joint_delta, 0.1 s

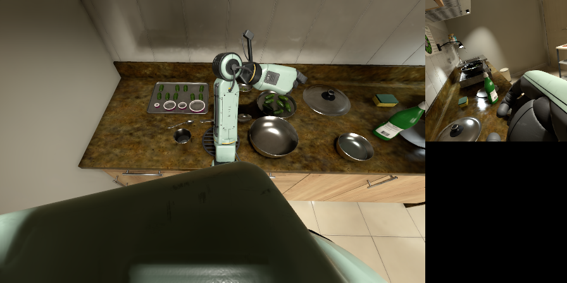R joints -77 37 112 -71 -105 91, 428 498 1140, 66 46 -59, 66 -74 15, 16, tips 22 32 129, 23 81 130, 8 53 89, -14 48 80. Torso joints 560. Base. Head 76 58. Camera 47 67 1526, 13 51 -85, 97 -24 0

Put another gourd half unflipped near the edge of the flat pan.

R500500500500500500501t500500500i500500500m500499501r500500501 B506500559
